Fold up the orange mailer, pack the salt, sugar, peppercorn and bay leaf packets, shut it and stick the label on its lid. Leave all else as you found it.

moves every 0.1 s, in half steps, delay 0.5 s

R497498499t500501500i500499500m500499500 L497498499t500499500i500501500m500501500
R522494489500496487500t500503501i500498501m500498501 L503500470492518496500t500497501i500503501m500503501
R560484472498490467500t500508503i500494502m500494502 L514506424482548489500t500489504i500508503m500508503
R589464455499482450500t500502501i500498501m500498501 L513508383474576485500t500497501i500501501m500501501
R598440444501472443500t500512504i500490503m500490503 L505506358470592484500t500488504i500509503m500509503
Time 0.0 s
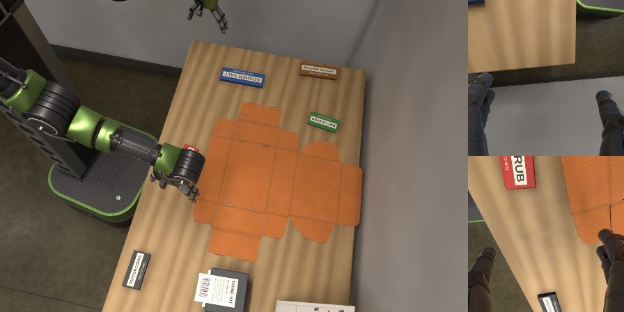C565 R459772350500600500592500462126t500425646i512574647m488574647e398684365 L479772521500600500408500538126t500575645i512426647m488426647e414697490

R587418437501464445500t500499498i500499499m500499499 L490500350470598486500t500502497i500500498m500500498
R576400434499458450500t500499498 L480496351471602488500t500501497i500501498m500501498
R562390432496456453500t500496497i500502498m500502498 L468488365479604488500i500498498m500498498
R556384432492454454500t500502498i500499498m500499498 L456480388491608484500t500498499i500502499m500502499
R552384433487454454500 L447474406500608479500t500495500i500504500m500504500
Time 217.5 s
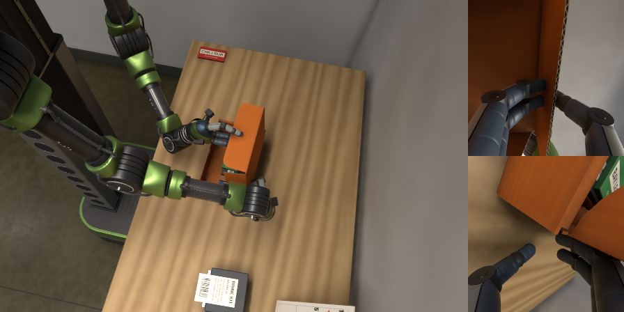C565 R530785355507570571464436568026t500478645i512520647m488521647e437712340 L509737378595476479477403505000t500507642i512492644m488493643e423721452

L523516495
L518512496
Lt500481489i500517491m500515492
Ri500503501
hold
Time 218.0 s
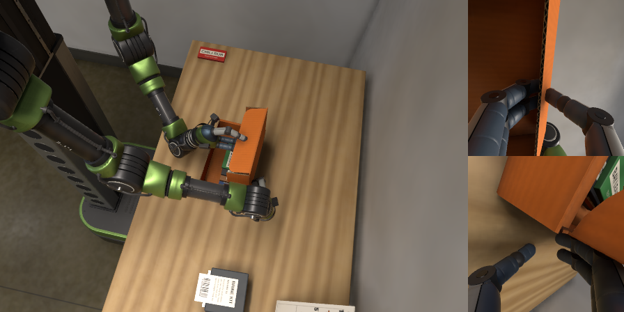C565 R530785355507570571464436568025t500478645i512520646m488521647e437712340 L513742377595475479476403506000t500506640i512492644m488492644e427720446

hold
hold
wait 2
Ri500502500
hold
hold
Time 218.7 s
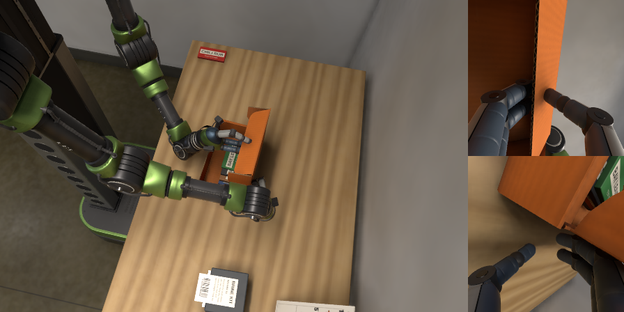C565 R530785355507570571464436568026t500478645i512521647m488521647e437712340 L516744376595475479476403506000t500505640i512492645m488492644e430720442

hold
Lt500482490m500516492
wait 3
L492502502
L479502505
L473500506503500503500t500487494i500514492m500512494
L473494506504500509500t500491496i500511494m500509496
L477488505505500523500t500495498i500505497m500504498
L475484506509500539500t500500499i500501500m500501500
L469480509513500557500t500501500i500499500m500499500
Ri500499500 L461476511516500572500t500499500i500501500m500501500
Ri500498500 L458468512518500582500t500500499i500499500m500499500
L457458510520502588500t500501500i500497500m500497500
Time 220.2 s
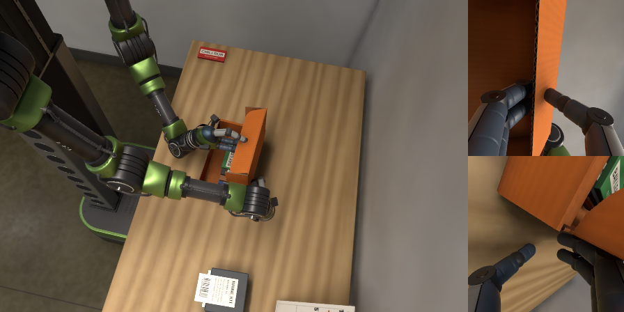C565 R530785355507570571464436568027t500478645i512523647m488521647e437712340 L513743377595478479479402504000t500506640i512491645m488492644e427720445

L462450506520504590500t500506501i500492500m500492500
L469438501518504588500t500514503i500488501m500488501
L477432497517504584500t500515504i500493501m500493501
L488424494517504586500t500515503i500491501m500490501
L505420493520504588500t500507502i500494501m500493501
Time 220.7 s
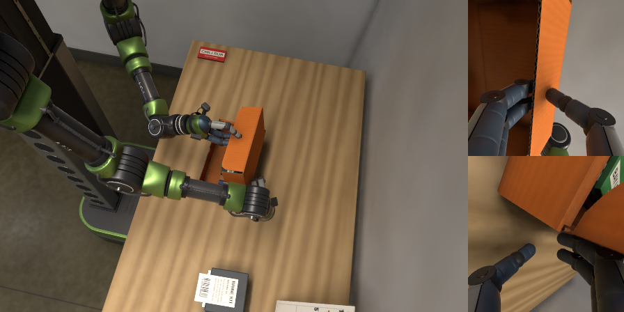C565 R529785355507570571464436568026t500478645i512522647m488521647e436712340 L507740379595524481523403495001t500508641i512490645m488490645e417720465

L518418490521504594500t500506501i500492501m500491501
L531418485521506596500i500494500
L534426486519506586500t500503500i500496500
L523446493513506559500
hold
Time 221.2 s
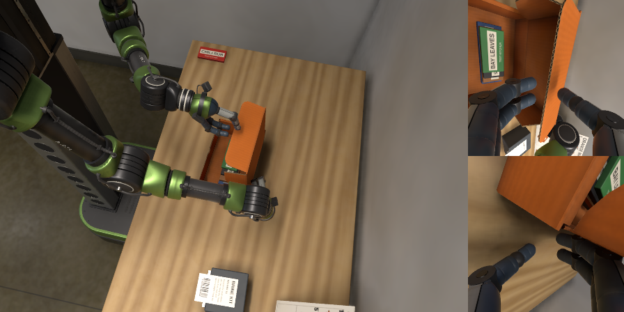C565 R530785355507570571464436568026t500478645i512521647m488521647e437712340 L502729380563576487575435486030t500525645i512478646m488478646e416720467

L498488502
hold
hold
L528512496499504496500t500503500i500497500m500497500
L555528490498508492500i500496500
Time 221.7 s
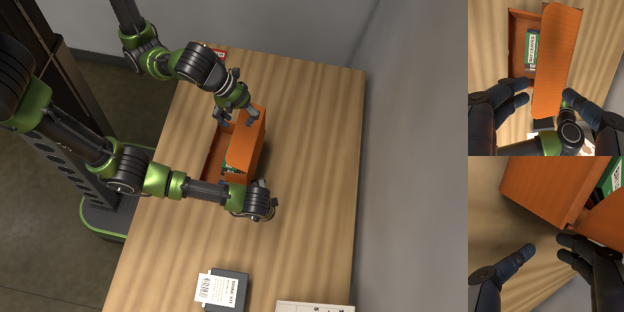C565 R530785354507570571464436568026t500478645i512521647m488521647e437712340 L507716378513599497597487479041t500530645i512472647m488471647e437718435

L557552489498508490500i500497500m500497500
L541570493i500499500m500499500
L518584496
L506586499
L496582501500502502500t500495499i500504499m500504499
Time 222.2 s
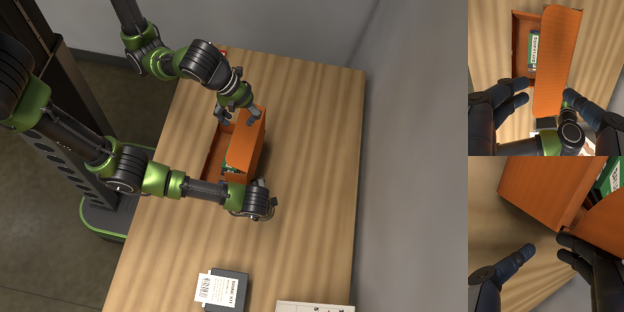C565 R529785355507570571464436568026t500478645i512521647m488521647e436712340 L509716378511599497597489477043t500531645i512470647m488470647e440717433

L491574504502500508500t500488497i500509498m500509498
L487552505503500514500t500479494i500516496m500517496
L485532505503500512500t500473490i500522494m500522494
L473520508500500498500t500479492i500518495
L460520513496500480500t500483494i500516496m500517496
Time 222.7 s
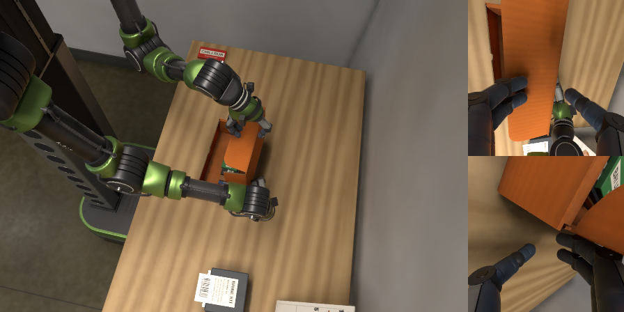C565 R530785355507570571464436568026t500478645i512521647m488521647e436712340 L516731376514599497596485475047t500533645i512469647m488469647e438718437

L448524516491500467500t500491498i500510498m500511498
L442526517489500459500t500498502i500505500m500505500
L444530517488500458500t500503503i500501501m500502500
L450532515489500459500t500505503i500499501m500499500
L465528510491502471500t500506503i500497502m500498501
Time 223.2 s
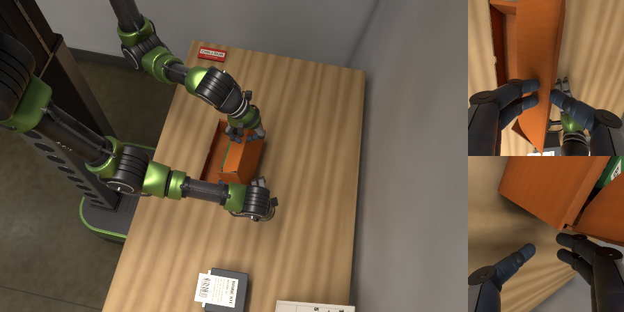C565 R530785355507570571464436568026t500478645i512521647m488521647e436712340 L513739377509600498596490474009t500511639i512485643m488485643e436719439

Lt500505502i500496502m500496502
Lt500504502i500496502m500496502
Lt500503501i500497501m500497501
Lm500498501
Lt500502500i500498500m500498500
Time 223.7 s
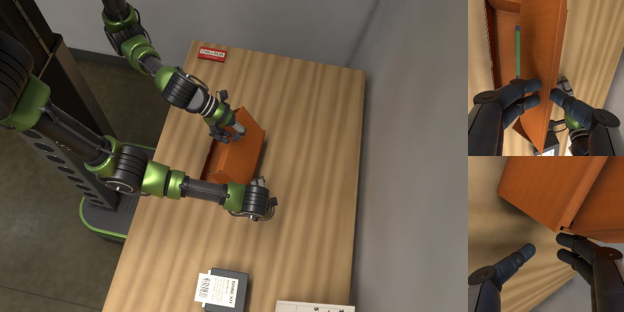C565 R529785355507570571464436568026t500478645i512521647m488521647e436712340 L503744380535593491590464476011t500514643i512486644m488486644e420721456

hold
Lm500499500
hold
hold
L490510502498498490500
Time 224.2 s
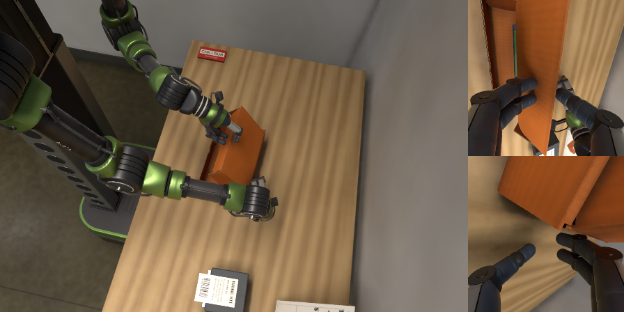C565 R530785355507570571464436568026t500478645i512521647m488521647e437712340 L502746380539591489588459476023t500521645i512481646m488481646e417720461

L475524506494498475500
L461540509491500461500
L456548512488502456500i500499500
L456554512487502452500
L458558512487502452500
L465554508488502456500
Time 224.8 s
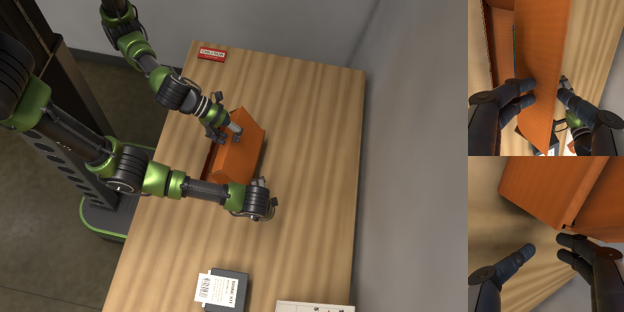C565 R530785355507570571464436568026t500478645i512521647m488521647e437712340 L501746380540591489588459476026t500523645i512479646m488480646e417720461

L473546506489502461500
L480538502491502471500
L482532502494502481500t500499500
L484530502495500487500t500500501m500500501
L484530503t500501500i500499500m500498500
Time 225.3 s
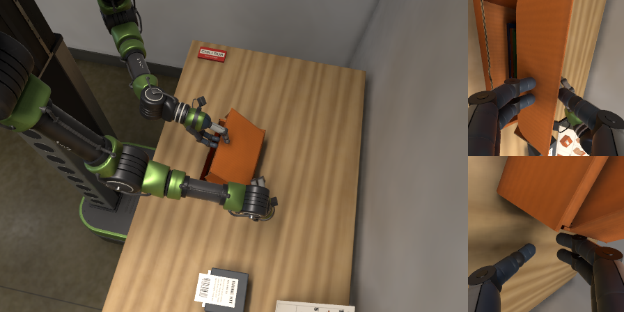C565 R529785355507570571464436568026t500478645i512521647m488521647e437712340 L494755382564575483572434480027t500523645i512479646m488479646e414718475

L488524503499500494500t500502500i500497500m500497500
Lm500497500
Li500497501
Lm500498501
hold
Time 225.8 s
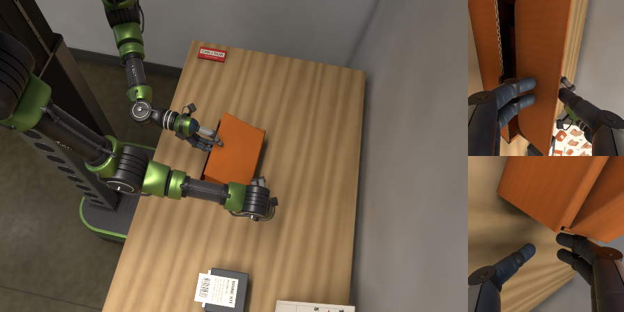C565 R530785355507571571464436568026t500478645i512521647m488521647e437712340 L490763383577560479558420484028t500524645i512478646m488479646e416717478

hold
L496502499502498508500t500502500i500497500m500497500
L492504500504496518500t500505500i500495500m500496500
L488506503511496539500t500506500i500494500
L486510503515498556500t500505500m500496500
L484516504516500562500t500504500m500496500
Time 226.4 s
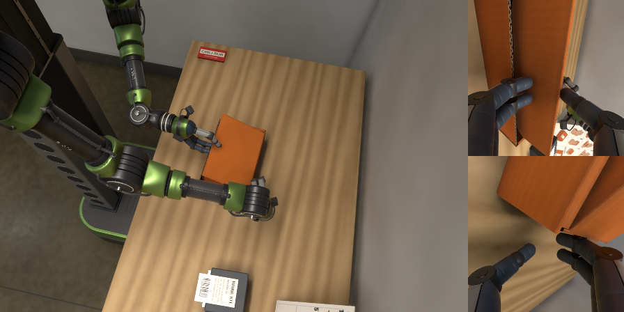C565 R530785355507571571464436568026t500478645i512521647m488521647e437712340 L488765384578558479556419484035t500526646i512475647m488475647e417718477

L484522502515502558500m500497500
L488528501510502545500m500499500
L492532500507502531500
L494536501504500520500
L494536501502500510500t500499500
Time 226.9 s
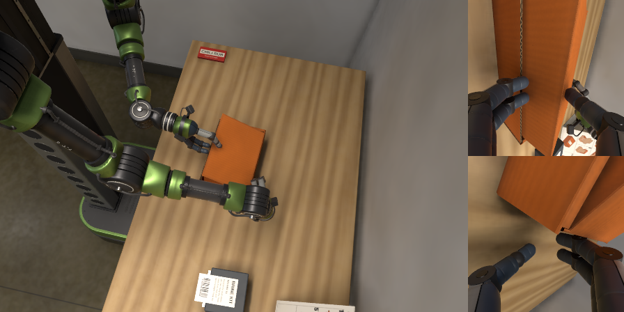C565 R530785355507570571464436568026t500478645i512521647m488521647e437712340 L487767384567572483570431482046t500533646i512469647m488471647e416718477

L496532501t500498500
L498524500
L498516500t500497500
hold
Lt500497499
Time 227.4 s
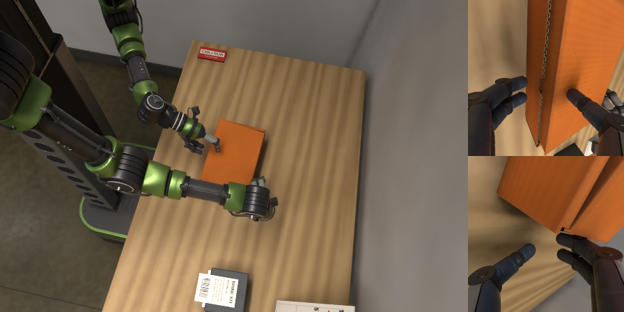C565 R530785355507570571464436568026t500478645i512521647m488521647e437712340 L484773384543590489587456477050t500535646i512468647m488468647e414718474

Lt500497499
hold
Lt500497500
Lt500496500
hold
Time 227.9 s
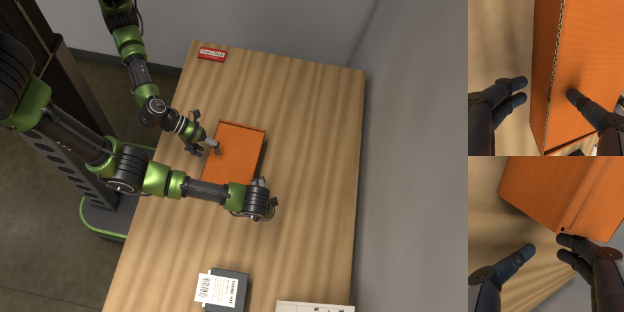C565 R530785355507570571464436568026t500478645i512521647m488521647e437712340 L484778384541591489588457477049t500534646i512468647m488468647e414718473

R501486496 L492488502
R505462487500502500500 L485462505
R511440477500504500500 L475436508
R513428475 L471420507t500501500
R514424472500504500500 L488426527499490504500t500505501i500497500m500497500
R516422472500504500500 L525444564495472515500
R494434456504516499500 L557462600492454526500t500508500i500494500m500494500
R456458432514538497500 L576472620489444531500
R418482408522558497500t500502500i500498500m500498500 L581474625491440533500t500507500i500493500m500493500
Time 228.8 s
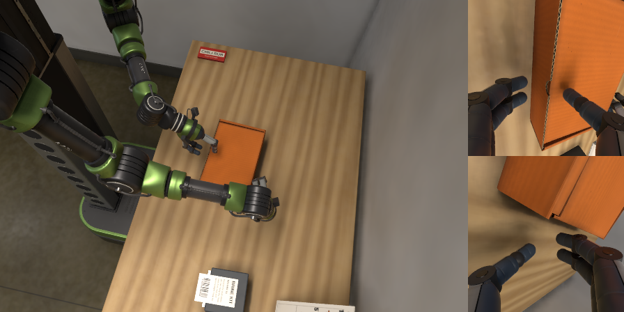C565 R531780353508571570465436568026t500478645i512521647m488521647e436712339 L482773385541591489588458477045t500530645i512468647m488468647e414718475

R394494395526568496500t500505499i500495499m500495499 L584474627493440532500
R387496390528572496500t500501500i500498500m500498500 L584474627497442531500t500506500i500493500m500493500
R388498392530574495500 L586476628499444531500
R390500393529574493500 L587478630500446529500t500506500i500493500m500494500
R392500395531570493500 L589478630503446530500t500505500
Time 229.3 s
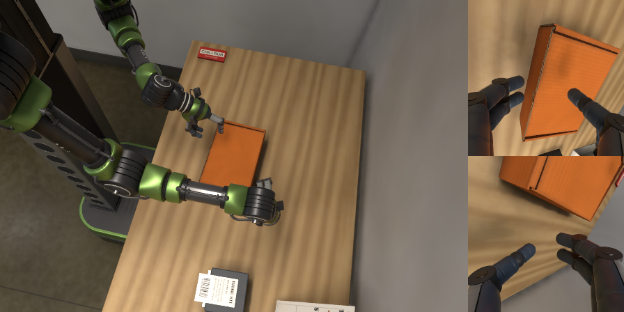C565 R532767345515569571471435570026t500478645i512521647m488521647e434713337 L488762398532595493595468497057t500538646i512464647m488464647e408717477

R392500395532566489500t500501500 L572482611503456524500i500497500
R392500393536562486500 L547486572503472516500
R390500393537560481500i500498500m500499500
R390500393538556477500t500504499i500496499m500496499
R390500393539554475500t500501500i500499500m500499500
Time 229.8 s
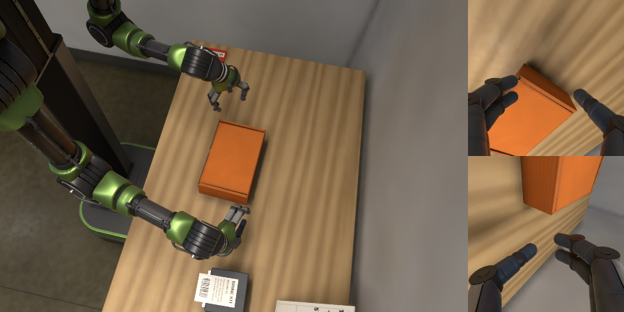C565 R511765323552555566502422563022t500480645i512519647m488519647e408720340 L504758424511599497593490536072t500545646i512456647m488456647e408719462

R392500393539552473500t500505499i500496499m500496499
R394500395539552473500t500499501i500501501m500501501
R394500395539552473500t500499501
R413500413534542478500
R443498445521526485500i500501500
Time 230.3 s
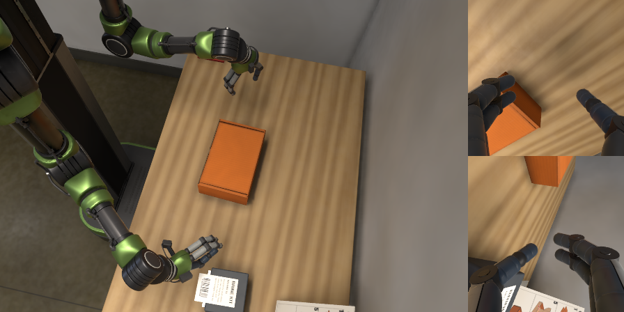C565 R490765300582533547516408536020t500481645i512517646m488518646e396721349 L513755438500600499585500553078t500549646i512453647m488453647e418721455

hold
hold
hold
hold
R506528501t500498500i500501500m500501500
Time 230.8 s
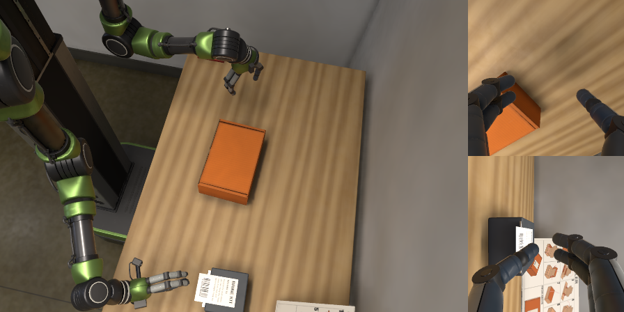C565 R469765278598507520506400505018t500482645i512517647m488517647e397721349 L513755438500600500585500553078t500549646i512453647m488453647e419721455

R515552501500498500500
R515552501t500499500i500501500
R508532500
hold
hold
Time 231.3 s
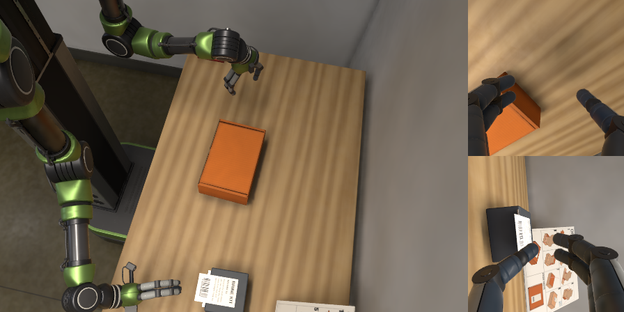C565 R466765275599503515503400501018t500482646i512517647m488517647e398721348 L513755438500600500585500553078t500549646i512453647m488453647e419721455

hold
R509512502
R521524503500498500500t500501500i500499500m500499500
R534528505
R536524506
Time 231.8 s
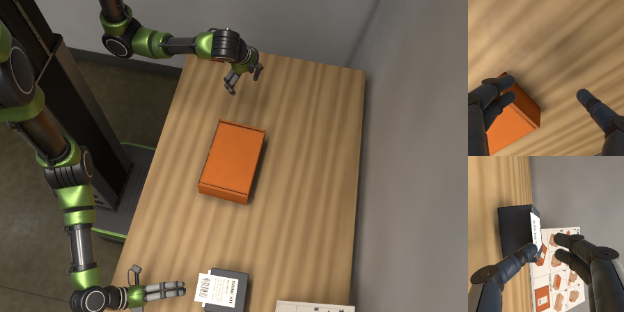C565 R468772275599503516503400501021t500480646i512518647m488518647e398721344 L513755438500600500585500553078t500549646i512453647m488453647e419721455

R539514508t500501500
R537506508i500499500m500498500
R536500506t500501500m500499500
R534498507
R524498505
